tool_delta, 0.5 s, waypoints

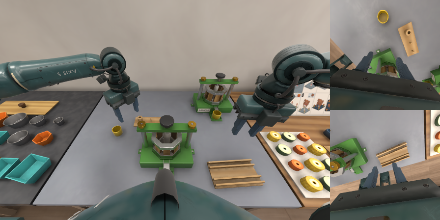R 246 299 224, -1 100 0, 99 1 -11, 41. L -146 334 338, 0 100 0, 65 0 76, 66. Base. Head 0 43. Camera 527, 0 68 73, 100 0 0

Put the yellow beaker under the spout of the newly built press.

R500500500 L611465634500500461500 B500500500
